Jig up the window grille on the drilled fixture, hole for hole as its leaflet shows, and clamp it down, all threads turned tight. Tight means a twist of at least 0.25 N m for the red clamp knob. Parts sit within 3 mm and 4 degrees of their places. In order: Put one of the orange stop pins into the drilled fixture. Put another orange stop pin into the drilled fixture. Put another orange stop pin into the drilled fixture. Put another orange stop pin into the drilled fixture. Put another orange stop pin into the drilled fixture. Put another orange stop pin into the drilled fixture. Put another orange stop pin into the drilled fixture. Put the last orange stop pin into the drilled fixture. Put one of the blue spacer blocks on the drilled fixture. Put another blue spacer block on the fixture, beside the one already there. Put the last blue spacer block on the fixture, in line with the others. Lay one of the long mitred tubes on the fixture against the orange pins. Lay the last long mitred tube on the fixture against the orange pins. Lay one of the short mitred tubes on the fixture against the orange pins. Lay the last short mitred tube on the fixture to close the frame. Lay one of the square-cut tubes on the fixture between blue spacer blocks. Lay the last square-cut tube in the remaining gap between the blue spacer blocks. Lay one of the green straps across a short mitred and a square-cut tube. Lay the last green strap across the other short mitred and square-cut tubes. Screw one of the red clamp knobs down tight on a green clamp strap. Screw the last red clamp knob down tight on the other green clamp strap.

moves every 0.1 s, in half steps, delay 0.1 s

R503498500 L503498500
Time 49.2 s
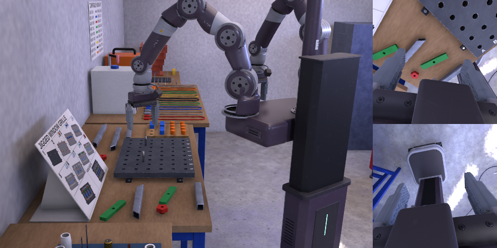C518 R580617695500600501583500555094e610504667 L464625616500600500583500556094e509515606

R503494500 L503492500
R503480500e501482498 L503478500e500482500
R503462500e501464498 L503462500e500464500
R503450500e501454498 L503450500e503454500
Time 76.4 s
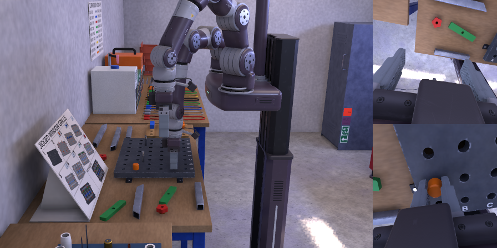C518 R494673633499600500496500600023e504549652 L487610558500600500496500600094e520501592

hold
R503498502
hold
hold
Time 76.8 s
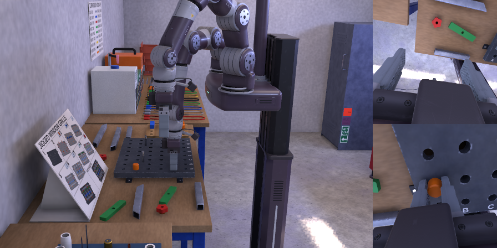C518 R494673633499600500496500600023e504550652 L487610558500600500496500600094e520501592

hold
R500498503500500500511
hold
hold
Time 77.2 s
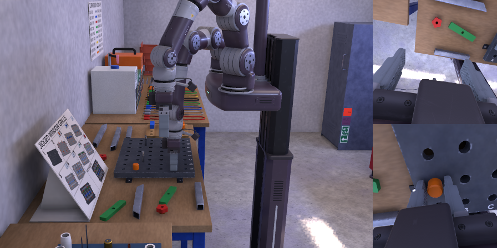C518 R494673633499600500496500600034e504550652 L487610558500600500496500600094e520501592

R502498501
R502490501
R502474501
R504454511
R505436531
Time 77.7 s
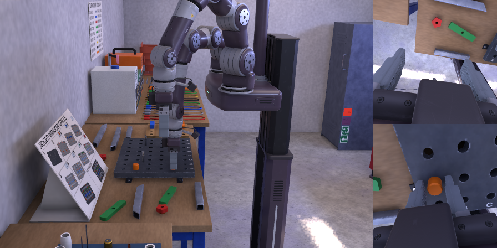C518 R494670633499600500496500600034e505544653 L487610558500600500496500600094e520501592

R506436559500500500506
R508460590
R509484606
R507494605
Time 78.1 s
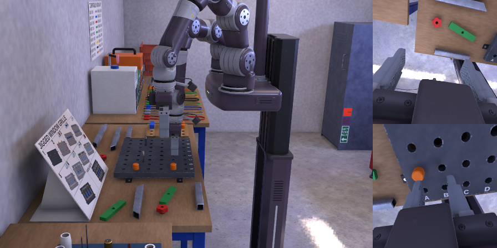C518 R494660644499600499496501600040e503534658 L487610559500600500496500600094e520501592

R507498602
R509498606
R511498613
R512500618
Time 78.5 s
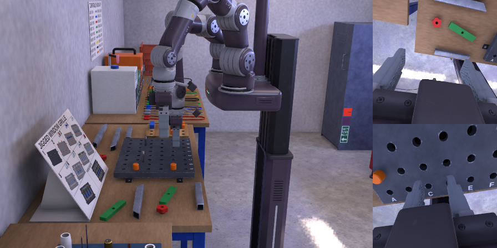C518 R495659666499600499496501600040e496532669 L487610558500600500496500600094e520501592

R511500617
R512500618
R512500616
R512500616
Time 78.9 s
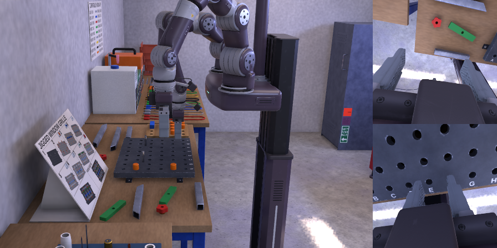C518 R496659691499600499496501600040e484533687 L487610559500600500496500600094e520501592

R510500614
R512500616
R511500617
R511500617
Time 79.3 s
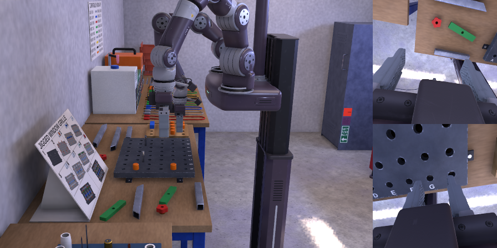C518 R498659718499600499496501600040e479535726 L487610559500600500496500600094e520501592

R511500617
R509500616
R510500614
R510500614
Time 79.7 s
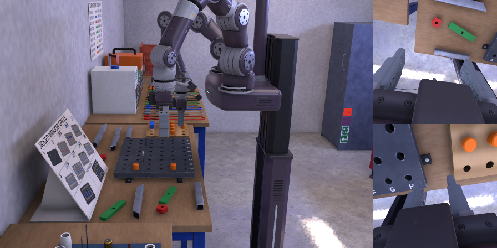C518 R499659743499600499496501600040e489533755 L487610559500600500496500600094e520501592

R510502614
R507502615
R508506610
R507518595
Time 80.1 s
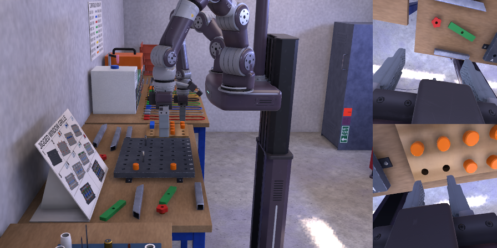C518 R500660767499600500496500600040e502533771 L487610559500600500496500600094e520501592

R507530575
R504530542
R501524518
R501512506
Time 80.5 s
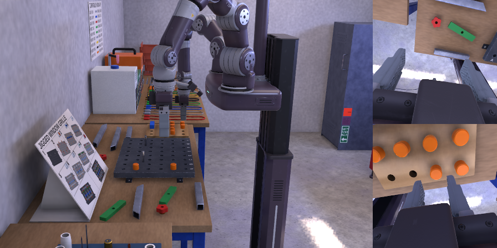C518 R501665780499600500496500600040e505538776 L487610559500600500496500600094e520501592

hold
R501500498
hold
hold
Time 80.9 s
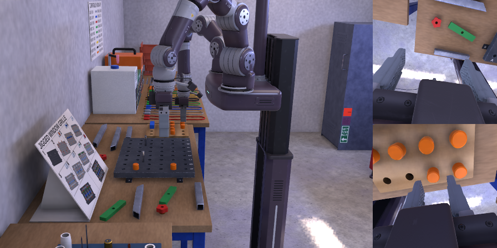C518 R501666781499600501496499600040e505540777 L487610559500600500496500600094e520501592

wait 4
R501498498
R502498497
hold
hold
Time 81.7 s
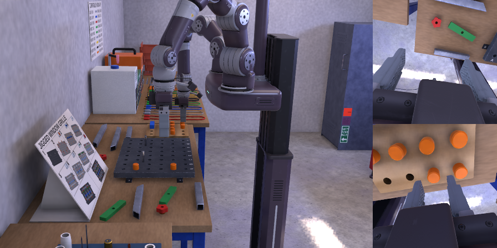C518 R501666781499600501496499600040e505540777 L487610559500600500496500600094e520501592

R500500500
R498508499
R500518497
R500524497
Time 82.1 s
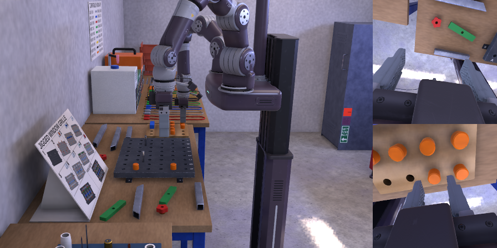C518 R500668781499600501496499600040e505540777 L487610559500600500496500600094e520501592

R501526498
R501526498
R503524500
R503520500
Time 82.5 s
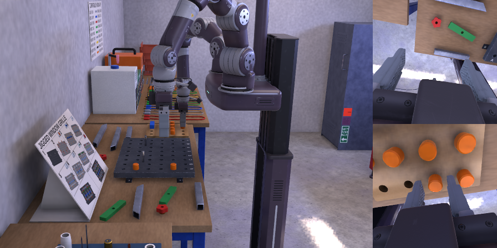C518 R500674780499600501496499600040e504547778 L487610559500600500496500600094e520501592

R500514500
R500506500
hold
hold
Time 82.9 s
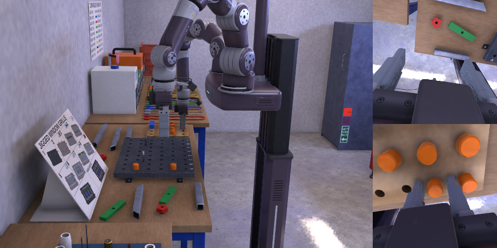C518 R500677780499600501496499600040e503550778 L487610559500600500496500600094e520501592

R503498500500500500460
hold
hold
hold
R501496498
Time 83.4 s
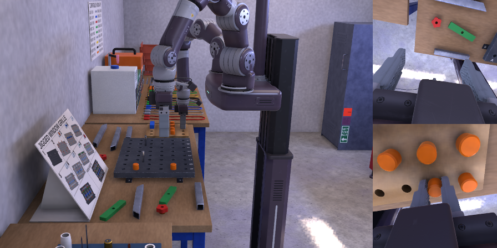C518 R500677780499600501496499600023e504550778 L487610559500600500496500600094e520501592

R501484498
R501466498
R496438489
R489418474
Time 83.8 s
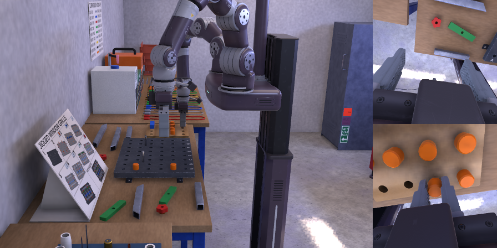C518 R500670780499600501496499600023e504543777 L487610559500600500496500600094e520501592

R476420448
R466434425
R458454409
R455470402
